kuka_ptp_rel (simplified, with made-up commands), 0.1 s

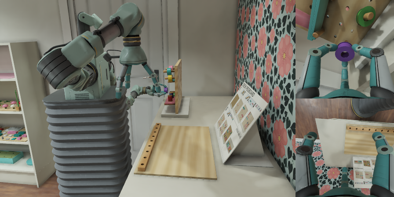R joints 142 77 -105 118 -128 156 104, 304 -410 351, 0 0 -100, 57 82 0, 142, tips 0 -82 147, 71 41 147, -71 41 147. L joints 14 25 71 75 116 -102 12, 438 616 97, 98 -19 1, -16 -83 -53, 43, tips 0 29 146, 25 -14 146, -26 -15 146. Torso joints 398. Base. Camera 388 -1193 530, -5 96 -26, 100 4 -5

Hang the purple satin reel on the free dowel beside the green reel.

L: PTP_REL {A1 0.13, A2 0.05, A3 0.03, A4 -0.70, A5 0.10, A6 0.11, A7 -0.38}
L: GRIP(27.9)
